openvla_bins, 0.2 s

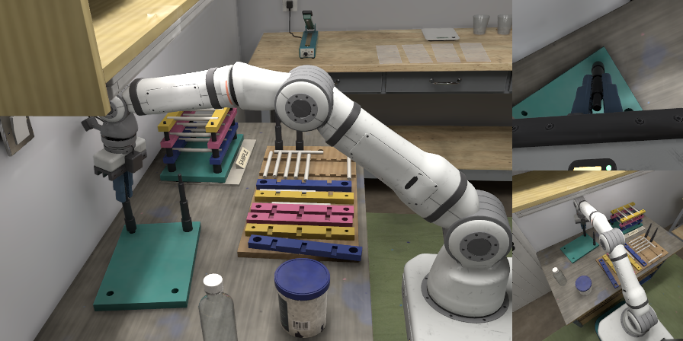R -287 51 1150, -7 84 55, 48 -45 75, 11. Base. Camera 706, -6 -87 -49

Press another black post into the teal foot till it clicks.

128 129 128 128 128 128 3 128 128 128
